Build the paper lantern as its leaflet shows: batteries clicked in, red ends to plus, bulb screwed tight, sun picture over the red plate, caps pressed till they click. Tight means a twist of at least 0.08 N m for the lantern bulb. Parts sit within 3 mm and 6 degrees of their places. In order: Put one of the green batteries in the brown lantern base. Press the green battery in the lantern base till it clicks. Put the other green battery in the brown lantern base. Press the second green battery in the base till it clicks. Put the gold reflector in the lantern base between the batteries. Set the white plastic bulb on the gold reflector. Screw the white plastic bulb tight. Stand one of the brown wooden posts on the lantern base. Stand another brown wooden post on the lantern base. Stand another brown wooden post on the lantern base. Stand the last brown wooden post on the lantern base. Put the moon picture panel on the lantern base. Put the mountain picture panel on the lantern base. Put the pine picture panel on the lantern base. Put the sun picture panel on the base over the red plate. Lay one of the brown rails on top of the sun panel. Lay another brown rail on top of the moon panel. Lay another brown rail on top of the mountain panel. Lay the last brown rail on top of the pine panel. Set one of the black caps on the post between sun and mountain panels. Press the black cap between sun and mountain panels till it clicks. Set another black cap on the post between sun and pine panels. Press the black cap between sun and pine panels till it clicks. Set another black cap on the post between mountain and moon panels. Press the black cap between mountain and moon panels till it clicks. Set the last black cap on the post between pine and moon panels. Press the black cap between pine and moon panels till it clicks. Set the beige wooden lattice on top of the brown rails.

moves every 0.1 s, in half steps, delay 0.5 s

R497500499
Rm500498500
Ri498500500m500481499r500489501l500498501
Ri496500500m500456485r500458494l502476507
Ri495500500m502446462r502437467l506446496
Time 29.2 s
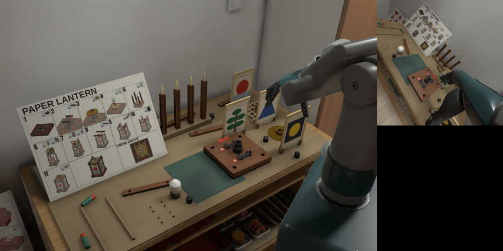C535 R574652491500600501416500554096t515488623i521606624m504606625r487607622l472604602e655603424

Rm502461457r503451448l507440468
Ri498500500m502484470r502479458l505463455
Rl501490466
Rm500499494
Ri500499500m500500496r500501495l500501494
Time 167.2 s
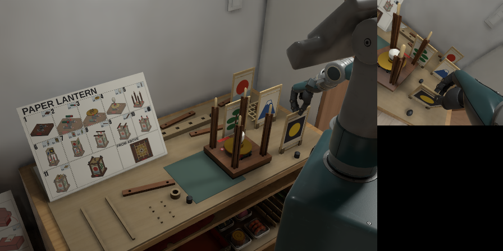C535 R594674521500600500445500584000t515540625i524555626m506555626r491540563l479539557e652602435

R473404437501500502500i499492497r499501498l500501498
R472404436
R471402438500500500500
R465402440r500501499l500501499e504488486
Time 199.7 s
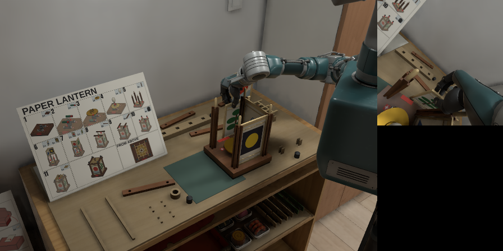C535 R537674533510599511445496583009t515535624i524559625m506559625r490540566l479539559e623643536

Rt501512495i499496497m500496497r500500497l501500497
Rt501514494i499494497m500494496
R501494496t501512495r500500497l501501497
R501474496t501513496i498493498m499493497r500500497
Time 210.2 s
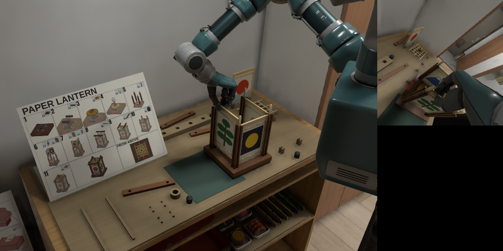C535 R525661507510599491584497554000t514539624i523554625m506554625r490543555l478541550e563566515

hold
hold
Rt500506499i500497499m500496499
R501500497t500501500i500499500m500499500
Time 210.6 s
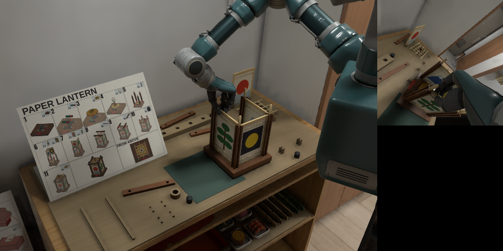C535 R525665507510599491584496554000t514539624i523554625m506554625r490543555l478541550e562570517

Rt500499500i500501500m500501500
Rt500499500i500502500m500502500
Rt500498500i500503500m500503500
Rt500498500i500503500m500503500
Rt500492500i500509500m500509500r500498504l501499503
Ri500509500m500509500r500499503l500499503
Rt501494500r500498506l501498506
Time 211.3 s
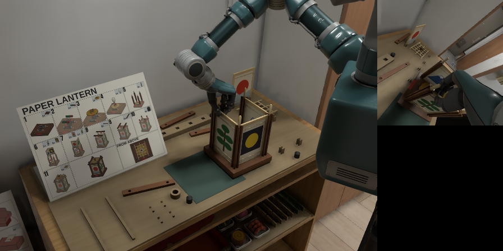C535 R525666507510599491584497554003t514537624i523555625m506555625r490543555l478541550e562571517

Rr500499504l500499503
hold
Rr500500502l500500502
R501484497r500500502
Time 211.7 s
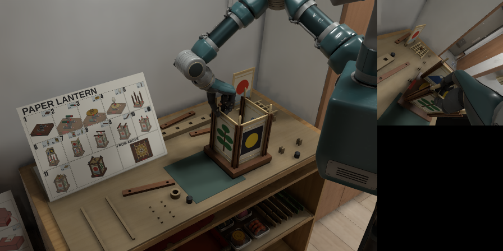C535 R525666507510599491584497554011t514533624i523559625m506560625r490542556l478541551e562571517

R501460497501498502500r500500502
R503432501500486500500r500500502l501500502
R506410511497468497500r500500502
R515418539497454497500
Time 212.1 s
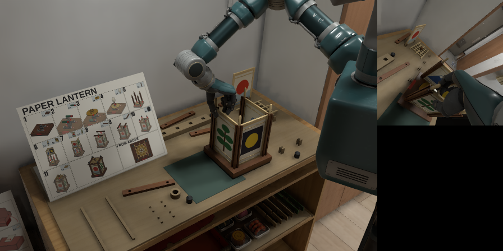C535 R525666507510599491584497554023t515528624i523566625m506566625r490541562l478539556e562571517

R527448580497444497500e575474529
R536478608496442495500e590506554
R537492616496442495500e600540572
R538498618497444497500e606560572
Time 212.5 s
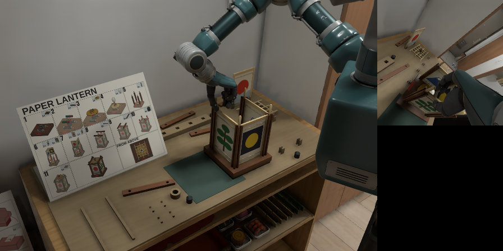C535 R525658508510599491582497557024t515527624i523566625m506566625r490541564l478539558e565567517

R536500614499446498500e613576567
R536502614501446497500e611584555
R537508616501446496500e610592543
R536516614501446496500e606600532
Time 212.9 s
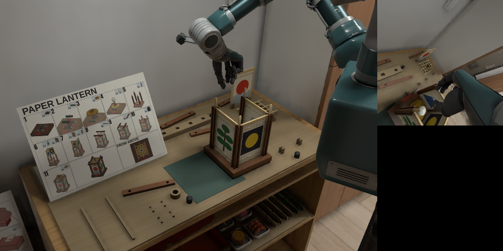C535 R531645523515599493554498584024t515527624i523566625m506566625r490541566l479539559e581562524

R536528612501446497500e599592517
R537542610501444497500e588578504
R537554604503444497500
R533558592503450497500
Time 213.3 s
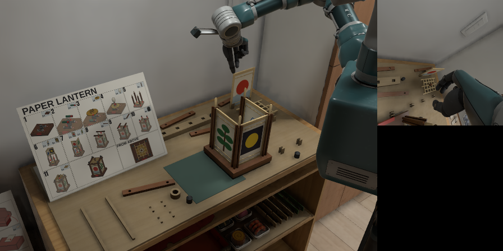C535 R539645549520598498515499599024t515527624i523566625m506566625r490541566l479539559e605577538

R528558577504458499500
R521552556502470499500
R517546530
R510532509503496501500
